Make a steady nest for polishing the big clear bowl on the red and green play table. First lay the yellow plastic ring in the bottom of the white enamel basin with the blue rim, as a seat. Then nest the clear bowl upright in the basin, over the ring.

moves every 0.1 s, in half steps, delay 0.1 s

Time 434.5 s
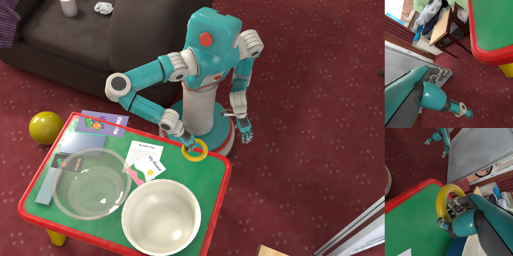C558 R502817429488599503595512472013t511521581i513546583m502543581r491544581l481547573e444762453 L557836451500600500460500592063t510508581i514431582m503430583r492430580l481431568e560822516

R482498452503532499500
R481498447503536499500
R479498446500540500500
R479496446500540500500
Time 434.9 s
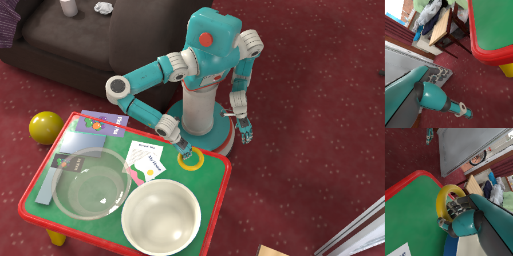C558 R499817420490599507587512453013t511521581i513546583m502543581r491543580l481546572e443768453 L557836451500600500460500592063t510508581i514431582m503430583r492430580l481431568e560822516

R479496446501538498500
R481498445501538498500
R481498445501538498500
R481496445501538498500
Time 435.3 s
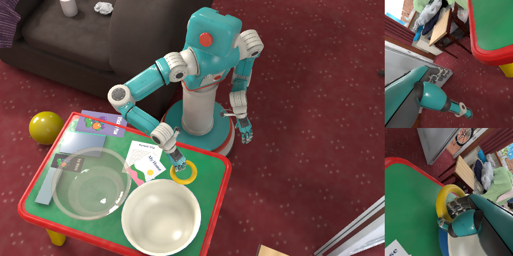C558 R495817408494599510571512430013t511521581i513546583m502543581r491543580l481546572e446780453 L557836451500600500460500592063t510508581i514431582m503430583r492430580l481431568e560822516

R480496444500540500500
R480498444500540500500t499520491r501497499
R481498445501538498500
R481496445501538498500
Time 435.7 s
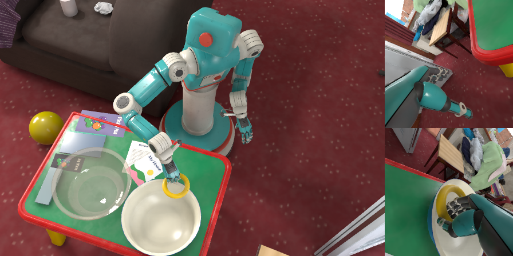C558 R491817396498599513548512413013t511521581i513546583m502543581r492543580l481546572e451786448 L557836451500600500460500592063t510508581i514431582m503430583r492430580l481431568e560822516

R481498445500538500500
R481500445500538500500
R481510445501538498500
R481522447501538498500
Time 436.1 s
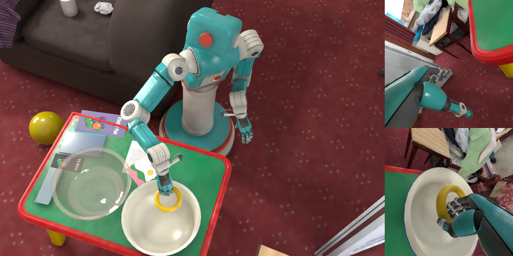C558 R488817383502599514523513403013t511521581i513546583m502543581r492543580l481546572e458789443 L557836451500600500460500592063t510508581i514431582m503430583r492430580l481431568e560822516

R484548458500532500500
R489574471500522500500
R496588485500512500500
R497588497
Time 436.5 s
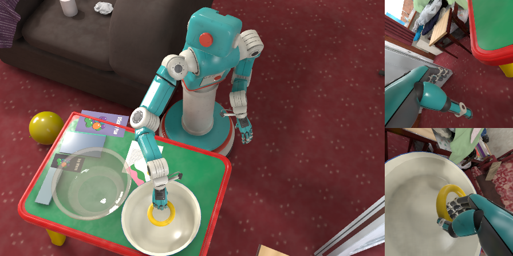C558 R485827374507599514501514401013t511521581i513546583m502543581r492543580l481546572e466792438 L557836451500600500460500592063t510508581i514431582m503430583r492430580l481431568e560822516

R499576502
R500560504
R500542504
R501530503
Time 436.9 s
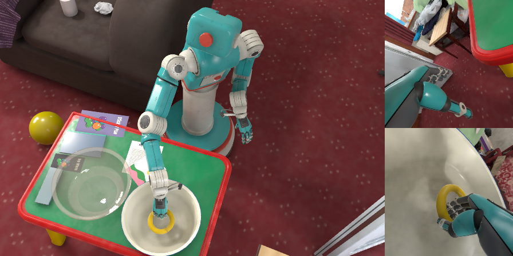C558 R484843373507599514499514401013t511521581i513546583m502543581r492543580l481546572e472796438 L557836451500600500460500592063t510508581i514431582m503430583r492430580l481431568e560822516

R501524503
R503522503t498516494i500488496r500498499l500499500
R500512504t499505499i500496499m500499500r500499500
R500502504t500499500i500501500m500501500r500501500l500501500
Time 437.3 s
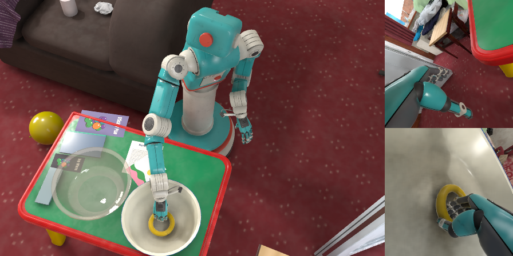C558 R484850373507599514499514401014t510520581i513545583m502542581r492543580l482546572e477797437 L557836451500600500460500592063t510508581i514431582m503430583r492430580l481431568e560822516

Rt501498500i500504500m500504500r500503500l499503500
Rt500496499i500505500m500506500r500505500l499505500
Rt500491500i500507500m500507501r500508500l499507500
Rt499493501i500503500l500505500
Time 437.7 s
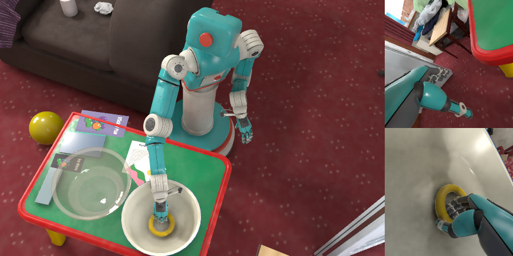C558 R484850373507599514499514401020t511518581i513549583m502546582r492546580l481549572e477797437 L557836451500600500460500592063t510508581i514431582m503430583r492430580l481431568e560822516

Rm500503501
Rt500498500l501500500
hold
hold
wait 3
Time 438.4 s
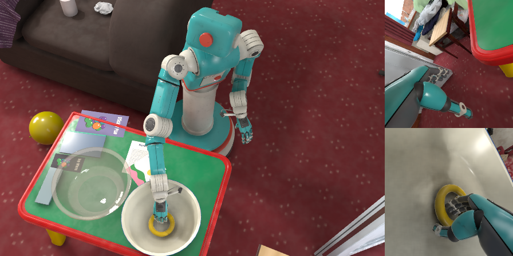C558 R484850373507599514499514401032t510510582i513552583m502551583r492552580l482554572e477797437 L557836451500600500460500592063t510508581i514431582m503430583r492430580l481431568e560822516

R502496505
R504494506
hold
hold
hold
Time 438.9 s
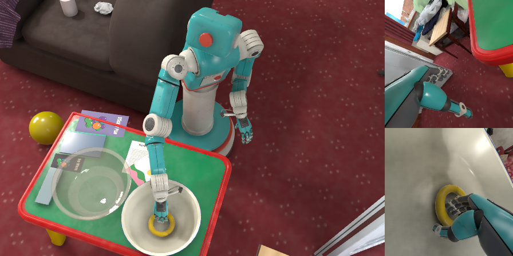C558 R484850373507599514499514401032t510510582i513552583m502551583r492552580l482554572e476797437 L557836451500600500460500592063t510508581i514431582m503430583r492430580l481431568e560822516

R502484505
R502468505
R500456504i501500500
R501446503
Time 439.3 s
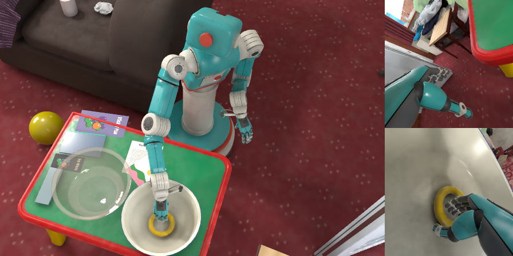C558 R485847373507599514499514401032t510510582i513552583m502551583r492552580l482554572e474797438 L557836451500600500460500592063t510508581i514431582m503430583r492430580l481431568e560822516

R501428503
R500410504m500501500
R497400507497502501500
R491400515497506503500t500499500i500501500m500502500r500501500l500501500
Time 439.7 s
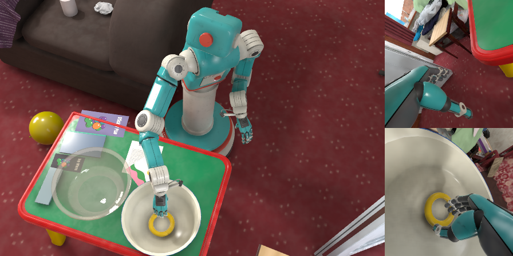C558 R485833373507599514499514401032t510510582i514552583m502551583r492552580l482554572e468794438 L557836451500600500460500592063t510508581i514431582m503430583r492430580l481431568e560822516

R478416534490514507500
R466440550484522510500t500498500i500502500r500502500l500502500e434476538
R459466560481526513500e429474549
R457484564481526513500t500498500m500502500r500502500l500502500
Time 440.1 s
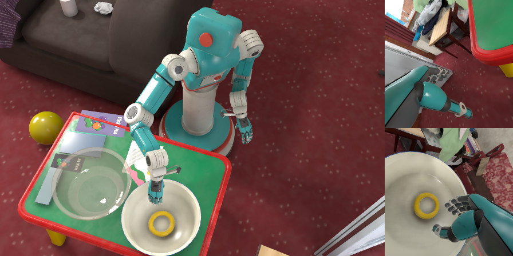C558 R480816379503600506489507401034t510509582i514553583m502553583r492554580l482555572e458789443 L557836451500600500460500592063t510508581i514431582m503430583r492430580l481431568e560822516

R455492563481526513500
R457494559480526515500t500498500i500502500m500502500r500502500l500501500e448410540
R467496553482522511500e471366515
R474498547485518508500e499370497
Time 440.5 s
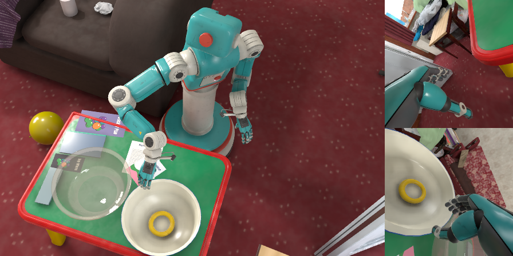C558 R470814391493599492470490405038t510507582i514555583m502555583r492556580l482557572e444776453 L557836451500600500460500592063t510508581i514431582m503430583r492430580l481431568e560822516

R470498546488520508500t500498500i500501500m501501500r500501500
R466498550485522508500
R461496557482526511500i500502500m500502500r500502500l500502500
R458496562481528513500
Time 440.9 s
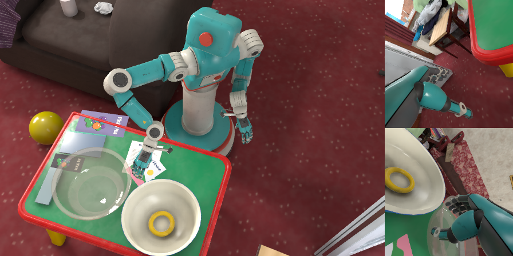C558 R463814401483597482457476413042t510505582i514556583m503556583r492557580l482557572e445753455 L557836451500600500460500592063t510508581i514431582m503430583r492430580l481431568e560822516

R456498561481528513500t500498500m500502500l500502500
R454506556481526513500
R454516547481524513500
R462526529487518509500
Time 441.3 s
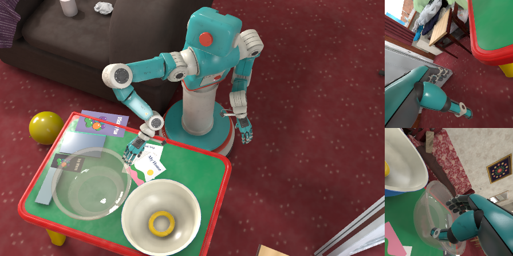C558 R454814412472592474445462425045t510504582i514558583m503558583r492558580l482560572e445751456 L557836451500600500460500592063t510508581i514431582m503430583r492430580l481431568e560822516

R473532510494510504500
R487524500
R496508500499500502500
hold
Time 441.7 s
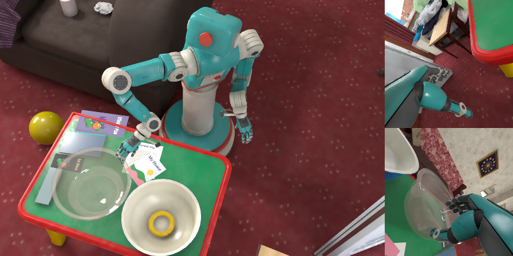C558 R448820415466589471441455433045t510503582i514558583m503558583r492558580l482560572e443756455 L557836451500600500460500592063t510508581i514431582m503430583r492430580l481431568e560822516

R501498503
hold
R498506499
R490522493
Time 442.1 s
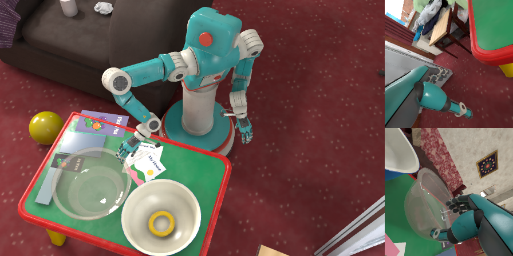C558 R448820415465589470441455433045t510503582i514558583m503558583r492558580l482560572e443756455 L557836451500600500460500592063t510508581i514431582m503430583r492430580l481431568e560822516

R485536489
R485540489
R489532490t500502500i500499500m500499500r500499500l500499500
R492522494
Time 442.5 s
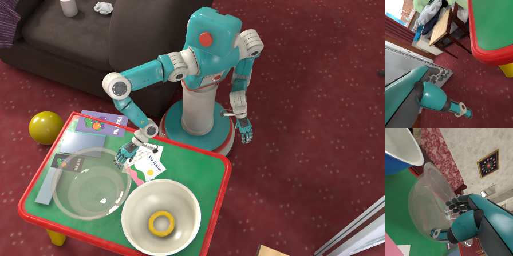C558 R445828412465589471441455433045t510503582i514558583m503558583r492558580l482560572e443763455 L557836451500600500460500592063t510508581i514431582m503430583r492430580l481431568e560822516

R493514497t500504500i500498500r500496500l500496500
R495512497t501513500i499494500m500497500
R496510498t500504500i500498500m500499500r500496500l500497500
R496508498t501511499i500494500m500496500
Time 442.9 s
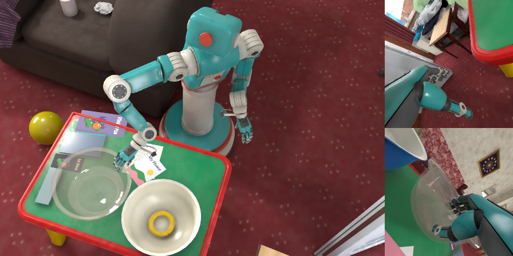C558 R444831411466589471441455433034t510511582i514554583m503556583r492555580l482556572e442767455 L557836451500600500460500592063t510508581i514431582m503430583r492430580l481431568e560822516

Rt500497500i500499500
hold
hold
Rt499504500i500495500m500495500r500495500l500494500
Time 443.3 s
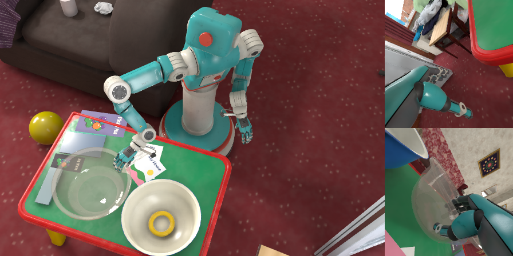C558 R444832411465589470441455433032t510511582i514552583m503553583r492553580l482555572e442768455 L557836451500600500460500592063t510508581i514431582m503430583r492430580l481431568e560822516

Rt500505500i500495500
Rt500504500i500495500m500495500r500495500l500495500
Rt500504500i500495500m500495500r500495500l499495500
Ri500495500m500495500r500495500l499495500
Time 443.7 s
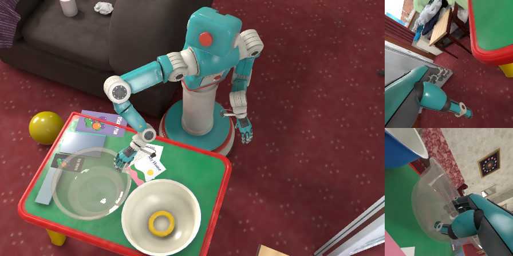C558 R444832411465589470441455433023t510514582i514547583m503548583r492548580l482549572e442768455 L557836451500600500460500592063t510508581i514431582m503430583r492430580l481431568e560822516

Rt500504500i500495500m500495500r500495500l500495500
Rt500504500i500495500m500495500r500495500l500495500
Rt500504500i500495500m500495500r500495500l500495500
Rt500504500i500495500m500494500r500495500l500495500
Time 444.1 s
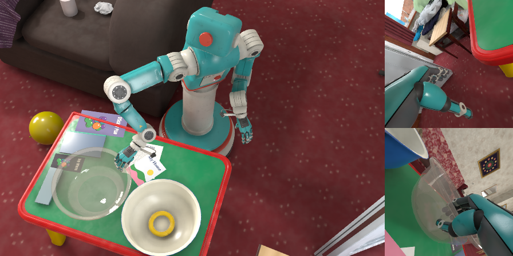C558 R444832411465589470441455433012t510519582i514540583m503541583r492541580l482542572e442768455 L557836451500600500460500592063t510508581i514431582m503430583r492430580l481431568e560822516

Rt500504500i500494500m500494500r500495500l500495500
Rt500504500i500494500m500494500r500495500l500495500
Rt500504500i500497499m500495499r500495500l500496500
Rt500506498i500495498m500499499r500493500l501494500
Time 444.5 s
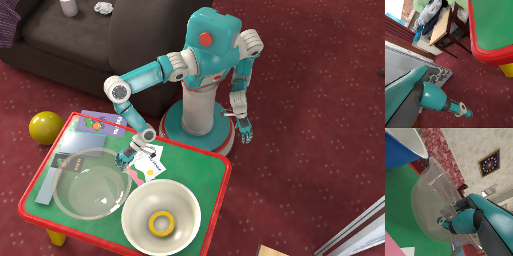C558 R444832411466589471441455433003t510521583i514536584m503533583r492534581l482535572e442768455 L557836451500600500460500592063t510508581i514431582m503430583r492430580l481431568e560822516

Rt502517493i499491496m500498498
R502488501t504526486i499488494m500496497
R502470501t504528485i499487493m500495497
R499454502t503527485i500489494m500497498l501498499
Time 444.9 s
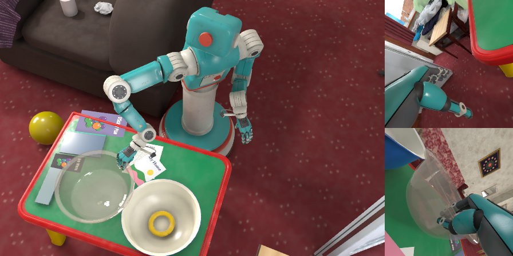C558 R444831410466589471441455433000t510522582i513533583m503531581r492530581l482532573e442767455 L557836451500600500460500592063t510508581i514431582m503430583r492430580l481431568e560822516

R499440502t503525486i500490495r501496498l501497499
R501428503t502524487i500488494m501496498r501497498
R501418503
R501414503t500522488l499500500
